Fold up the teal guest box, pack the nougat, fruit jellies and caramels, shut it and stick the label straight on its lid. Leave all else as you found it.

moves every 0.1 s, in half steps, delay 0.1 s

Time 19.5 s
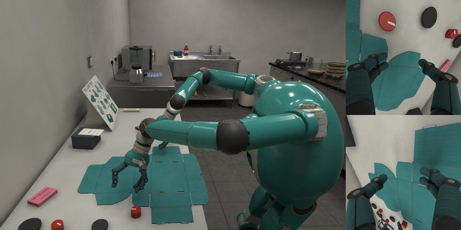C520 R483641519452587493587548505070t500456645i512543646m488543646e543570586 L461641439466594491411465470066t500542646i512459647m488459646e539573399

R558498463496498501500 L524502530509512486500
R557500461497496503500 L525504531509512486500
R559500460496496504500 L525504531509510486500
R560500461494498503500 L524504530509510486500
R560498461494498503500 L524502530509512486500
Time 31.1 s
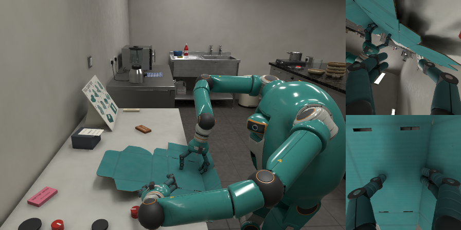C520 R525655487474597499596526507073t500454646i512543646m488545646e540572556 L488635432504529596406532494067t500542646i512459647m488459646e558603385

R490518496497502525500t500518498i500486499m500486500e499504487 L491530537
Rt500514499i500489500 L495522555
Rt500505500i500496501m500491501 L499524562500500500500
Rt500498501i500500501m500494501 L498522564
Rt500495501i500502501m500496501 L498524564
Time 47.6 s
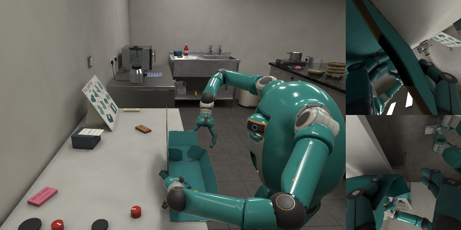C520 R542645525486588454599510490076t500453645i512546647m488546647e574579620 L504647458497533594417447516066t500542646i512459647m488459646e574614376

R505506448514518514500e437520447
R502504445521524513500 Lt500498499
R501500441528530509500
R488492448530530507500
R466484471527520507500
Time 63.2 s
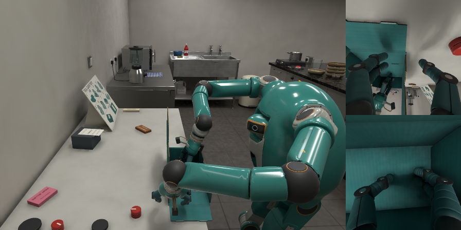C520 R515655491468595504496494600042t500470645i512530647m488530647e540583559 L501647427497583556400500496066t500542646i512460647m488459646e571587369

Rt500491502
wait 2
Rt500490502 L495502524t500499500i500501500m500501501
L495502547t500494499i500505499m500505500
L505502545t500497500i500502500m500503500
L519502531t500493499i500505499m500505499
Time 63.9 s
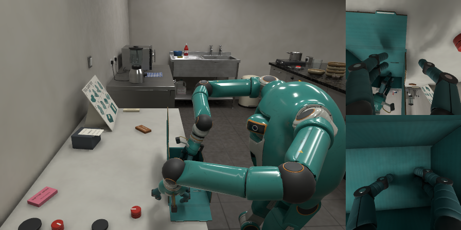C520 R515655491468595504496494600043t500470645i512530647m488529647e540583559 L501648434498583556400500496061t500540645i512462646m488461647e569587370

Rt500490502 L539502518t500501500i500499500m500500501
Rm500500501 L554502512t500501500i500499500m500499500
L555504522511500500500m500499500
L546506536525502500500
L529508539531502500500
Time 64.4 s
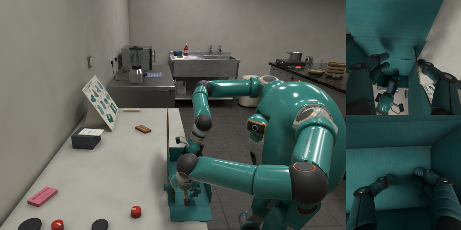C520 R515655491468595504496494600043t500469645i512530647m488529647e540583560 L513648440497580561400499496061t500540645i512462646m488462646e577586365

Rm500501500 L511506534534502500500
L504506533534502500500
L501508535531500500500
L498514552520500500500
L495518572
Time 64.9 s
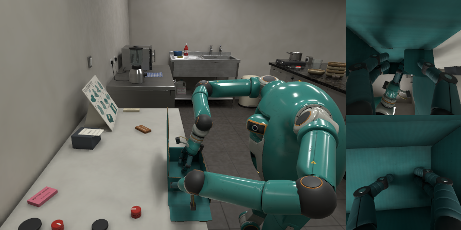C520 R515655491468595504496494600043t500470645i512530647m488530646e540583560 L517648450496559581400500496060t500540645i512462646m488462646e579596365

L493518579494500500500e456510529
Rm500501501 L492516575489500500500e452496530
L494510559t500500501
L495506532
L499498473503500500500
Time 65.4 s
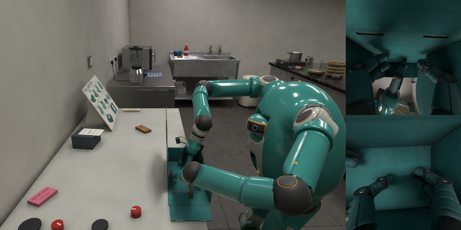C520 R515655491468595504496495600043t500470645i512530647m488530646e540583560 L516652469497561579400500496060t500539646i512462646m488462646e570598372

L502488419506500500500
L503484394499500499500
L503486400490500498500
Rt500490503 L502490428482500498500t500501499
L505496456476500498500
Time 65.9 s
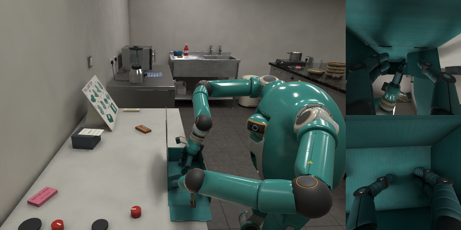C520 R515655491468595504496494600043t500470645i512530647m488530646e540583560 L517648448496564577400499496059t500539646i512462646m488462646e580590364

Rm500502502 L506498469475500497500
L506498469475500497500
Rt500490502 L505498470475500500500
Rm500502501 L509498466476500498500
L529500449484500498500
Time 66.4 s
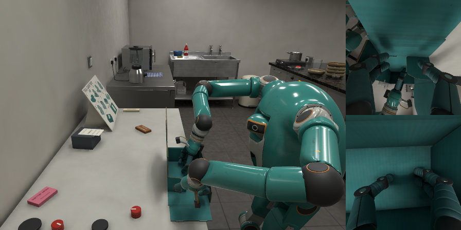C520 R515655491468595504496494600043t500470645i512530647m488530647e540583559 L520648439497580559400499496060t500540645i512462646m488462646e581581363

L549502438
Rt500491502 L559502454
L555502485501502499500
L532502522
L505502545
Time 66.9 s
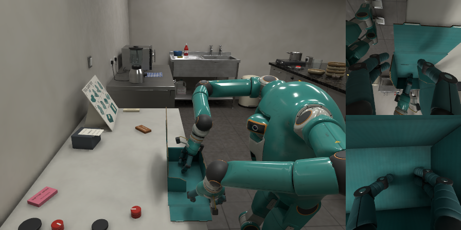C520 R515655491468595504496494600043t500470645i512530647m488530647e540583559 L533648429497583556400499496060t500540645i512462646m488462646e593573358

L484502544
L470502529
L457502516
L448502509
L445502518511500500500
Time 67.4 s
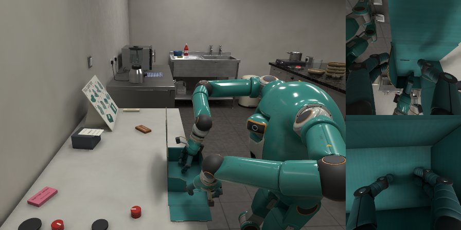C520 R515655491468595504496494600043t500470645i512530647m488530647e540583559 L527648438498583556400500497061t500540645i512462646m488461646e584580361

Rm500503501 L447504532525500500500
L464506535531500500500
L481506532533498502500
Rt500491502 L491506531533498502500m500503500
L491508534530500502500
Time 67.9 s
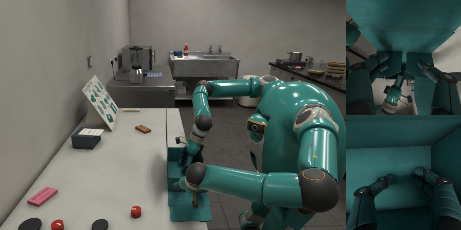C520 R515655491468595504496494600043t500470645i512530647m488530647e540583559 L518648446498567574400500497061t500540645i512462646m488461646e580591364

L492512552518500502500e486534514
L492518572e469522522
L493518579497500500500m500501501
L493516573492498500500
L496512559492498500500t500500501
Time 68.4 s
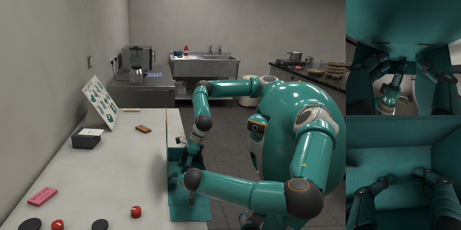C520 R515655491468595504496494600043t500470645i512530647m488530647e540583559 L516651463497559580400500497059t500539645i512462646m488464647e572598370

L495506535m500499500
L497496483496500499500m500498500
L499488434493500498500
Rm500502501 L501484409490500498500m500498500
L501484409487500498500m500498500
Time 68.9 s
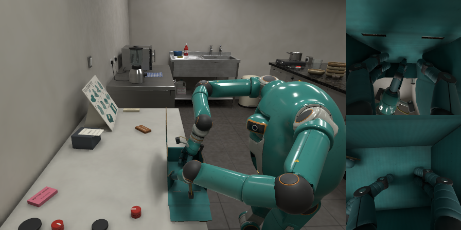C520 R515655491468595504496494600043t500470645i512530647m488530647e540583559 L517650460497564576400500496059t500539646i512462646m488463647e575593367

L501486418482500498500m500498500
Rt500491502 L502486425473500498500t500500499
L504486438470502498500
L502488451470500498500
L500496472482500498500
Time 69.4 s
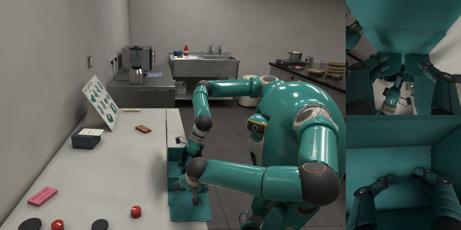C520 R515655491468595504496494600043t500470645i512530647m488530647e540583559 L518646440498579561400500497060t500539645i512462646m488462647e580581363

L499500490493500498500m500500499
hold
hold
L523502466508500500500
Rm500503501 L550500434518500502500
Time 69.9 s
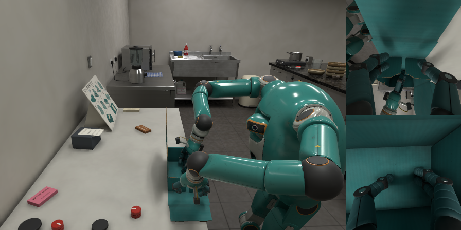C520 R515655491468595504496494600043t500470645i512530647m488530646e540583559 L519645437498582557400500497060t500539645i512462646m488462646e583579362

L562500420521500502500
L562504423520502500500
L556514426516502499500
L555524427510502499500
L549538433
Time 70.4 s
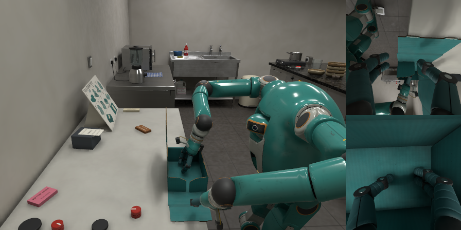C520 R515655491468595504496494600043t500470645i512530647m488530646e540583559 L536647416497572569400500496060t500539645i512462646m488462646e601568357

L543550441
L526564469501500499500
L508570500
L498546527
Rt500490502 L494516540
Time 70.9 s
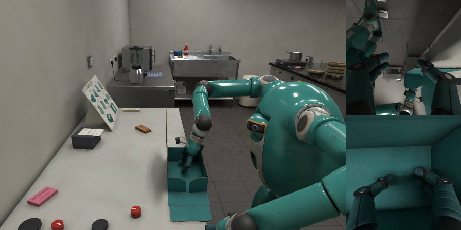C520 R515655491468595504496494600043t500470645i512530647m488530646e540583559 L544661408497570571400500496056t500535645i512462646m488462646e602573356

L489506547t500506501
L488498545
L485470534493500498500t500508501
L483438522487502498500t500508501
Rm500502501 L481420524484504498500t500507501
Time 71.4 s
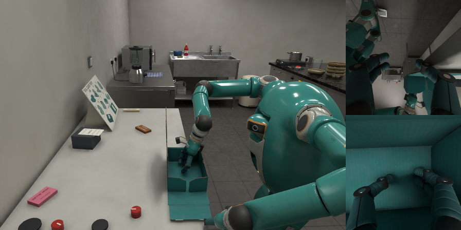C520 R515655491468595505497494600042t500471645i512530647m488531646e540583559 L543658416496573568400499495058t500537645i512462646m488462646e602569357

R503526503 L483422522483502497500t500505501m500500501
L485430528482500498500
L487440541480500500500t500501500
Rm500502502 L487442549479500498500t500499500
L488444551479502498500t500498499
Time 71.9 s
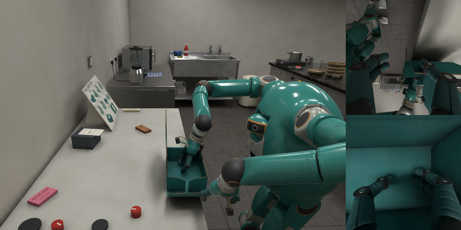C520 R515655491468595505497494600043t500470645i512530647m488530646e540583559 L540638425497584554400499496064t500543646i512462646m488461647e600562358

Re501512496 L488458551479506498500t500498499e452520508
L485472551477508500500t500498499
L487478552477510500500t500498500
L487482549479512501500
L487490538484522507500
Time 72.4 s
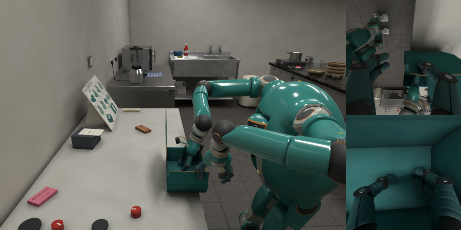C520 R515655491468595505497493600043t500470645i512530647m488530647e540583559 L537629438501594534400499503061t500539645i512462646m488462647e583570362

L487498524491532514500
Rm500502501 L488502517496536515500
L486502517496538515500
Rt500490503 L487504518496538515500
L487506518496536515500
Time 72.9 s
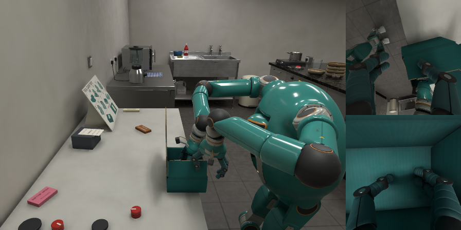C520 R515655491468595505497493600043t500470645i512530647m488530647e540583559 L534628445497596527407487534059t500538645i512462646m488462647e576574366

L486508517496538515500t500502500
L483512517494540514500
L480514517494540511500
L480514520494540511500
Rt500489502 L480516520496538513500
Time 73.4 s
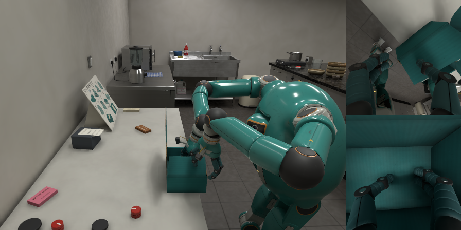C520 R515655491468595505497494600042t500471645i512530647m488531647e540583559 L531630449494597524428478566058t500537645i512462646m488462647e569578370

L480518520494540511500t500505500
L477524517491544508500t500505501
L474532514490546504500t500505501
Rt500489502 L474536511487548504500t500504501
L476534510486546503500
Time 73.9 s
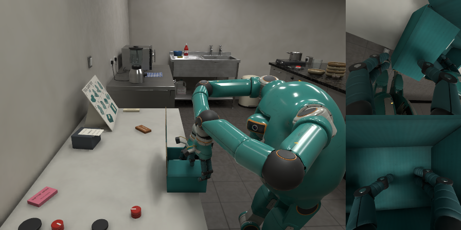C520 R515655491468595505497494600042t500470645i512530647m488530647e540583559 L525636454495598521464479591061t500540646i512462646m488462647e562583376

L480532505482536504500
Rt500489502m500501501 L484528501479526504500t500501500
L486526500476522504500
L487526496476518504500t500499500
Rt500489502 L493536484484510507500
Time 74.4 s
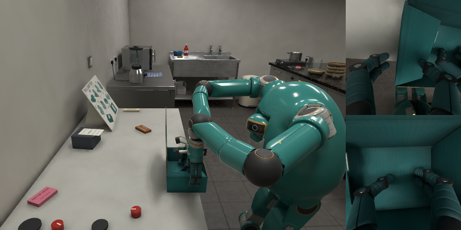C520 R515655491468595505497494600043t500470645i512530647m488530647e540583559 L521644454495600504493496600063t500542646i512462646m488462647e554586384

L499542476494504511500e513506485
L500530480t500498500
L500514492
Rm500502501 Lt500497500
hold
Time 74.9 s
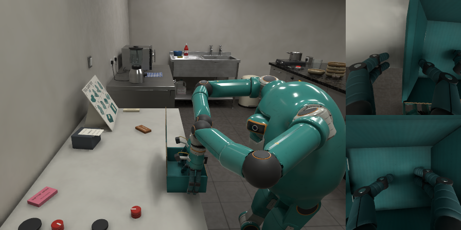C520 R515655491468595505497494600043t500470645i512530647m488530647e540583559 L521650451489599500497500600062t500541646i512462646m488462647e556587382

Lt500499500i500504501m500504500
L497504500t500501500i500505501m500505500
L496504504i500505500m500505500
L496504507i500505500m500505500
L497504506i500506500m500506500
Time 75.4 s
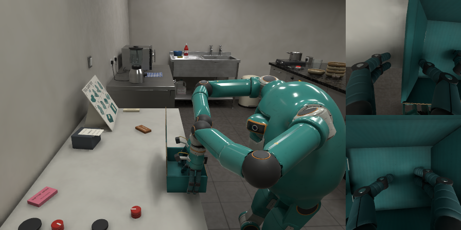C520 R515655491468595505497494600043t500470645i512530647m488530647e540583559 L521650452490599500497500600059t500542646i512466647m488466647e555587383

L497506506i500505500m500506500
L497506506i500506500m500506500
L497504506i500506500m500506500
L497504506i500506500m500506500
L497504506i500506500m500506500
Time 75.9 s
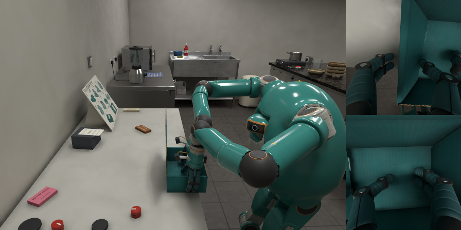C520 R515655491468595505497494600043t500470645i512530647m488530647e540583559 L521650454490599500496500600051t500542646i512474647m488474647e554588384

Rm500503501 L496504504500502500500i500506500m500506500
Li500506500m500506500
L499504499i500506500m500506500
L499504496i500501500m500502500
Lt500488499i500507497m500508497
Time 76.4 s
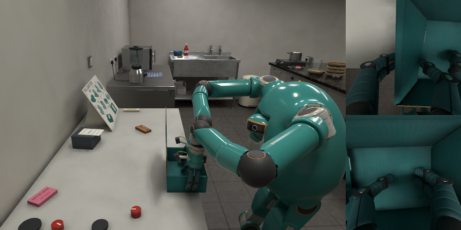C520 R515655491468595505497494600043t500470645i512530647m488530647e540583559 L520651454489599500497500600044t500543646i512481647m488481647e554588385

L497506497t500476496i500514494m500515494
L499506496t500469492i500520491m500520491
L497504497t500477493i500519492m500519491
L497502500t500482494i500523491m500524490
Rt500489503
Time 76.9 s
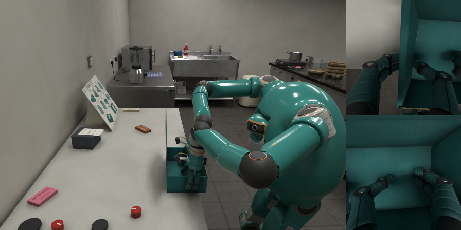C520 R515655491468595505497494600043t500470645i512530647m488530647e540583559 L520652453490599499497500600020t500525643i512488644m488488644e555589384

L499502501
L499504501t500482494m500521491
L499504501
Rm500501501 Lt500481493i500519491
hold
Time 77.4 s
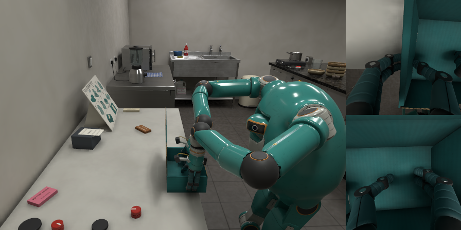C520 R515655491468595504497494600042t500471645i512530647m488531647e540583559 L520652452489599499497500600018t500526644i512491645m488491645e555588383

hold
hold
Rt500488502
hold
hold
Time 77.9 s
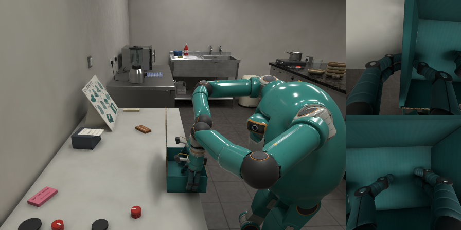C520 R515655491468595505497494600042t500471645i512530647m488531647e540583559 L520652452489599499497500600017t500526643i512492645m488492645e555588383

hold
L499504504
hold
Rm500501500 L497508506
L498510507
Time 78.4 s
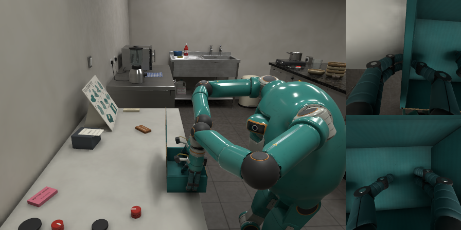C520 R515655491468595505497494600042t500470645i512530647m488530647e540583559 L520652451489599499497501600011t500522642i512494644m488494644e555588383

Rt500488502 L498514507t500486496i500516493
L498516507
Rm500500501
L498516507t500485494i500514493m500515493
hold
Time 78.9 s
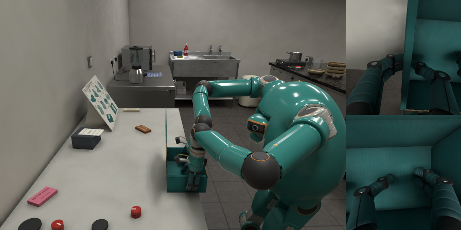C520 R515655491468594504497494600043t500470645i512530647m488530646e540583560 L520652451489599499497500600009t500521642i512494644m488494644e555589383

Rt500488502
hold
hold
Lt500489496m500513494
hold
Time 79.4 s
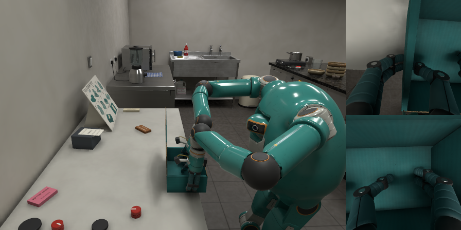C520 R515655491468595505497494600043t500470645i512530647m488530646e540583559 L520653451489599499497501600005t500517641i512496643m488495643e555589383

hold
Lt500490496i500512495
hold
Rt500488503
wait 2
Lt500495498i500506498m500507498
Lt500500501i500501500m500501500
Rm500500501 L498494510501500501500t500499500
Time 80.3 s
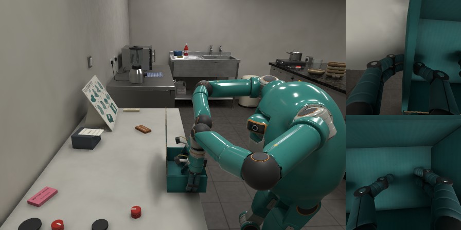C520 R515655491468595505497494600042t500470645i512530647m488530647e540583560 L520653451489599499497501600005t500517641i512495643m488495643e555589383

L498462510501500504500t500499500i500501499m500501499
L496432510501500507500t500499499
L497422508501500507500i500504498m500504498
L496430499501500507500i500506498m500506498
L493448482t500498500i500507497m500508497
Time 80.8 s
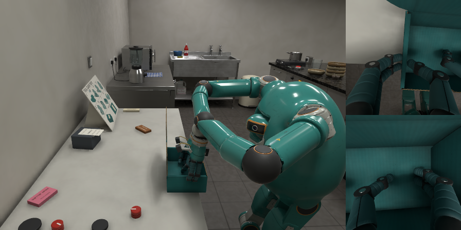C520 R515655491468595505497494600043t500470645i512530647m488530647e540583560 L520637452483599499497500600006t500516641i512494643m488492644e556581382

L493476473t500496500i500503499m500505498
L495504483t500499502i500491502m500491501
L496520496500500500500t500502503i500488503m500487503
L497526500t500504504i500488504m500487504
Rt500489502 L497528500t500504503i500492503
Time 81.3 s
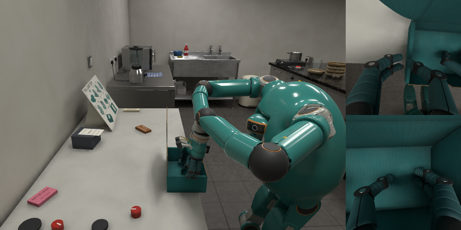C520 R515655491468595504497494600043t500470645i512530647m488529647e540583560 L519637449482598500497500600011t500515643i512487645m488486645e558581379

L497530497m500496501
L497532494t500506503
Rm500502501 L499530493497500497500t500507504i500499500
Lt500509505
Lt500510506
Lt500512506
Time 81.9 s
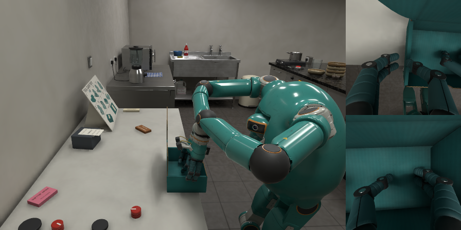C520 R515655491468594504497494600043t500469645i512530647m488529647e540583559 L519637449481598501497498600013t500513642i512483647m488483646e558581379

Rt500490502 L499506490t500523506i500490500m500491500
Rm500503501 L497464486t500536504i500482500m500482500
R497516497504500499500 L495440483506494492500t500540501i500481500m500481500
R485496493503502503500t500490502 L493446476523482483500t500514499i500486500
R472486480500508511500 L493466470536474474500t500497499m500493500
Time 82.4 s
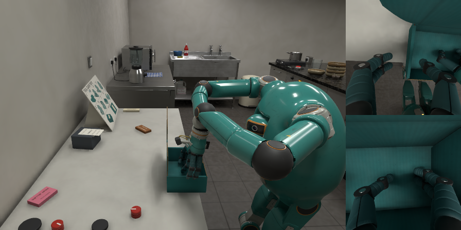C520 R514655491467594505497494600048t500465646i512530647m488531647e540583558 L519628446488599507491492599068t500550646i512465647m488465646e561577376

R468490464495514521500t500497500m500499499 L492474469540472472500t500489499
R469500460494516525500t500505499 L492476469540470472500
R469508460493516527500t500507499 L493478470539470471500
R464508466495512521500t500506499m500499500 L495478472539472471500
R456508481497506511500t500504499 L493480470540472469500
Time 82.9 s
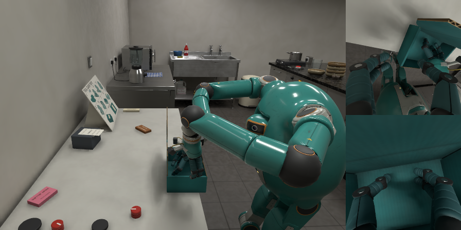C520 R504653481449586507511499599046t500467646i512530647m488530647e541584547 L517619438507590543458464583060t500540645i512462647m488462646e572576368

R452506494499502504500 L489480472541472471500
R452508499 L486480477540472472500e520506489
R452508499 L480478480539472471500
R452506499 L471474481539472471500
R474504508502496493500 L456474490539472471500
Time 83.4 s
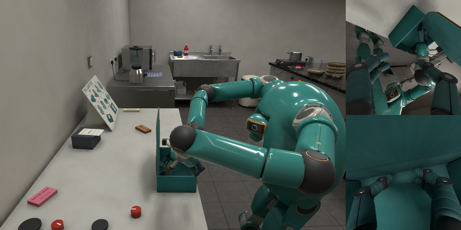C520 R490654479447585507513500599044t500469645i512530647m488530647e541585543 L512611433513564576428454551060t500540645i512462647m488462646e576579365

R509496530504490482500 L436466498537472472500
R536492546506484472500 L422464506536474474500
R545492549506482469500 L418462510534474475500
R540502539506486475500 L415464510533474476500
R528518523504492485500 L416464509533476476500
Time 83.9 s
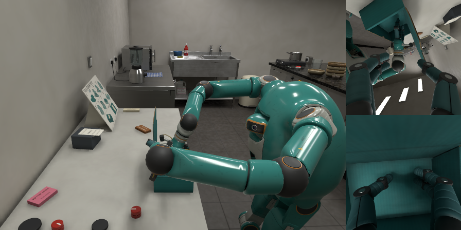C520 R498652490465594506499494600044t500469645i512530647m488530647e540581554 L491599434503533594409463516060t500540645i512462647m488462646e564586374

R518530510503496492500 L436472506527480482500
R513534504 L470488504
R510528502 L493498501503496497500
R510528502t500499501 L499504499
L499506499500500500500
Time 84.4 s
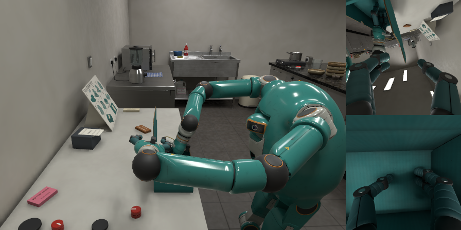C520 R500655490467594505497494600043t500470644i512530647m488530646e541583556 L483595435497521598405470503060t500540645i512462647m488462646e559588379

hold
Rt500497502
hold
hold
Rt500496502 L499494499
hold
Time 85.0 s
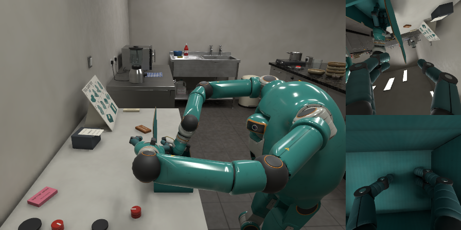C520 R500655490467594505497494600042t500471645i512530647m488531646e540583556 L483595435497521598405470504060t500540645i512462647m488462646e559588379

Rt500495502m500498501 L500496500
hold
Rt500494502
Rm500498500 L499500501
Rt500494502m500498500 L497500528
L498500564
